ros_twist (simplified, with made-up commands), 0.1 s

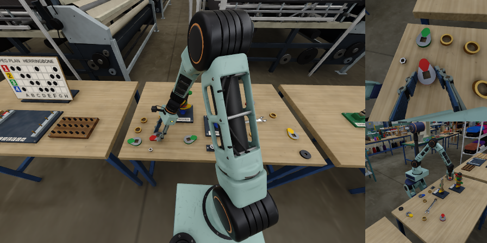R 380 302 875, -24 44 -86, 88 47 -1, 55. Base. Camera -4 139 1487, 62 3 -78, 5 -100 0

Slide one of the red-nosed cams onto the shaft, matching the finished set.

twist: {linear: {x: 0.005, y: -0.025, z: 0.075}, angular: {x: 0.00, y: 0.00, z: 0.00}}
gripper: {position: 0.050}
cmd_vel: {linear: {x: 0.000, y: 0.000}, angular: {z: 0.00}}
